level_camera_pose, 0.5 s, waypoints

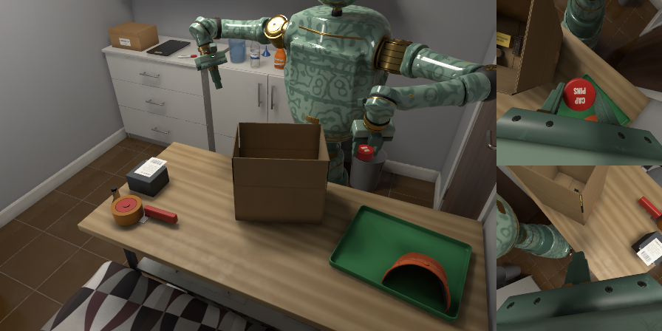R -127 568 1283, 26 90 -35, -80 0 -60, 0. L 346 633 914, 1 96 29, 100 -1 -1, 53. Base. Camera 919, -1 60 80, 100 2 0
R468642571526590465420500440000 L586658478501596529600499499053 B500500500

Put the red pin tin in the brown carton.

L557648495500596529600499503050
